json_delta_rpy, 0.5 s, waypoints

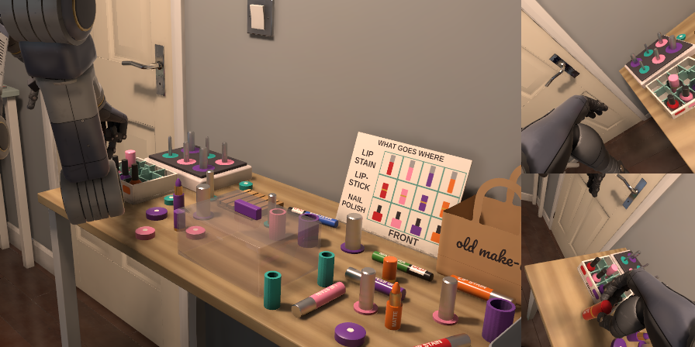R 349 126 121, 1 0 -100, 86 51 1, 16, tips 15 31 124, 23 63 125, 6 62 125, -10 40 60, -21 40 54. L 382 379 192, 0 0 -100, -100 0 0, 96, tips 15 12 123, 21 -106 124, 4 -106 125, -13 -107 122, -28 -104 102. Base. Camera -341 -1016 539, 68 65 -33, 70 -72 2

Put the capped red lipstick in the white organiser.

{"right": {"position": {"x": -0.1, "y": 0.0, "z": 12.8}, "rotation": {"roll": -0.1, "pitch": 0.1, "yaw": 0.0}, "grip": 0.01, "thumb": {"thumb_x": 0.9, "thumb_y": 11.2, "thumb_z": -3.2}, "index": {"index_x": -1.0, "index_y": -6.3, "index_z": -1.8}, "middle": {"middle_x": 0.3, "middle_y": -6.4, "middle_z": -3.2}, "ring": {"ring_x": -1.0, "ring_y": 1.7, "ring_z": -4.4}, "little": {"little_x": -0.3, "little_y": 1.8, "little_z": -3.8}}, "left": {"position": {"x": -0.1, "y": -0.1, "z": 0.0}}}
